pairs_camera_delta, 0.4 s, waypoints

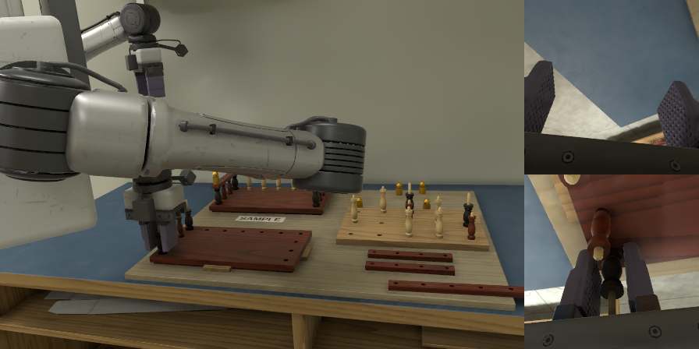R -185 122 856, 8 96 26, 95 0 -31, 24. L -277 -207 1171, 8 96 26, 46 20 -86, 94. Base. Camera 379, -8 -96 -26

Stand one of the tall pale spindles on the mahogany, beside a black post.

R: position x=-4 y=-53 z=-14 rotation rx=+0.1 ry=+0.0 rz=-0.1 | L: position x=+0 y=+0 z=+0 | base forward=+0 left=+0 turn_left=+0.0
